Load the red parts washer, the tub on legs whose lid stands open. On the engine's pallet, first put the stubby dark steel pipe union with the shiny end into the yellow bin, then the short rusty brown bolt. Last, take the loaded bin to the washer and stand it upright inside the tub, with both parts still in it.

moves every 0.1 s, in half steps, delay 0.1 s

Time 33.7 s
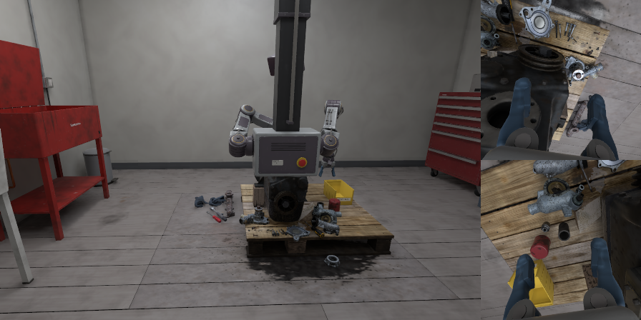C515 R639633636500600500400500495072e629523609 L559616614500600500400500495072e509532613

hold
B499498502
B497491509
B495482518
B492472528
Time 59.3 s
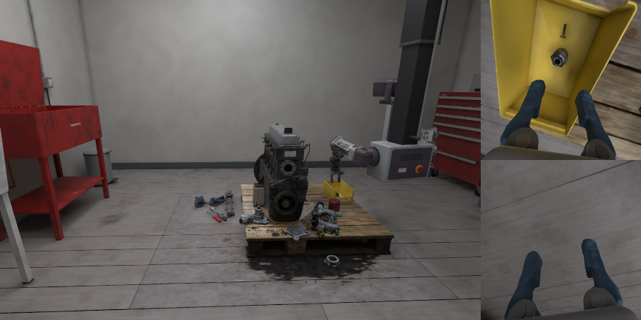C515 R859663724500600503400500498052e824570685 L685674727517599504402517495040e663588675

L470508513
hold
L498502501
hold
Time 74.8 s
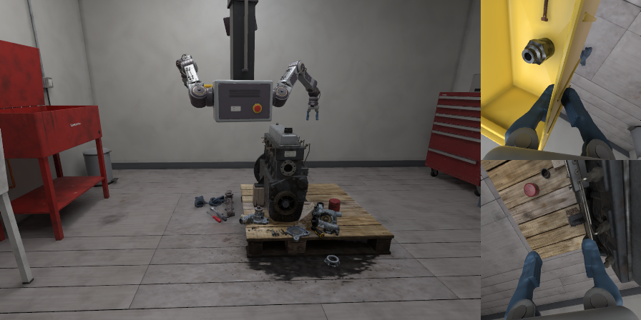C515 R621551702501600497400501503052e582469661 L410502712530594517406533486003e422468644

B504527500
B504522500
B503518500
B502513500
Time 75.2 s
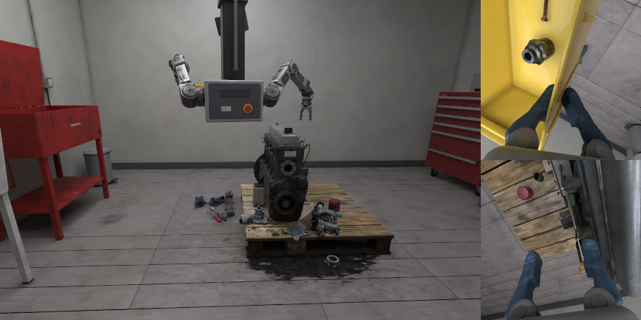C515 R613551702501600497400502503052e572469661 L402502712530594517406533486003e412468644

B501508500
hold
B500503500
B501507500
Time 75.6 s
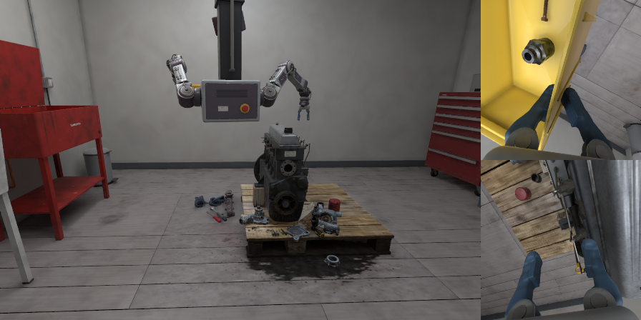C515 R611551702502600497400502503052e569469660 L400502712530594517406533486003e410468644

B502513499
B503518499
B503523500
B504527500
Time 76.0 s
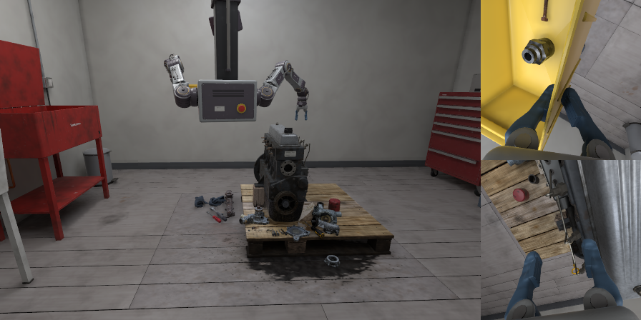C515 R604551701501600497400502503052e563469660 L393502711530594517406533486003e403468644

B505532500
B505537499
B506541499
B507545499
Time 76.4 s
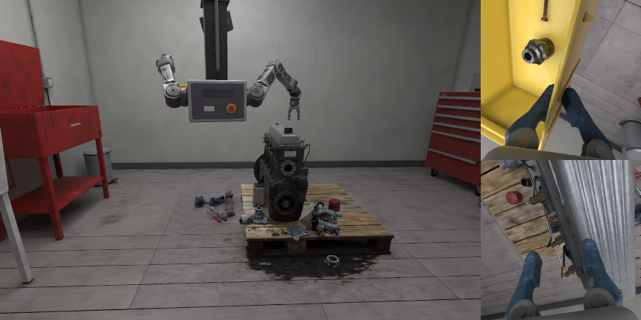C515 R589551700501600497400502503052e548469659 L378502711530594517406533487003e388468643

B507549500
B508553500
B508557499
B509560499
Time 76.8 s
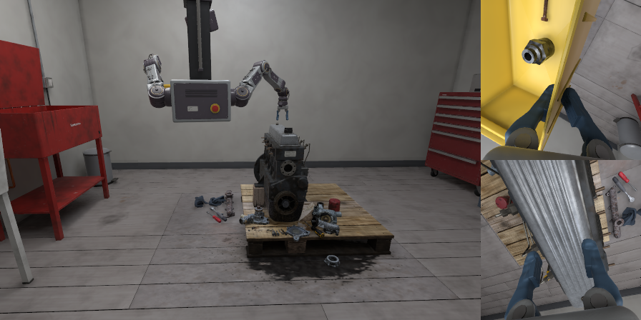C515 R564551699501600497400502503052e526469658 L353502710530594517406533487003e366468642

B509563499
B510565499
B510568499
B510570499
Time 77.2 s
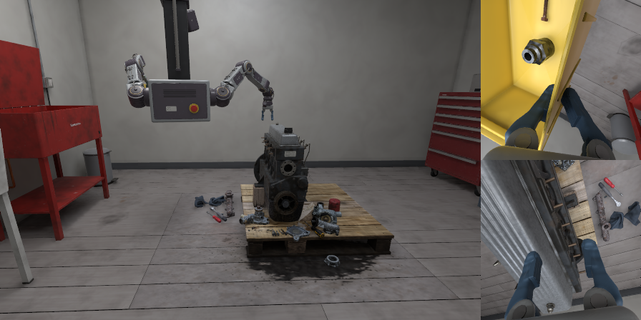C515 R540551698501600497400502503052e498469656 L329502709530594517406533487003e338468641

B510572499
B511574499
B511575499
B511576499
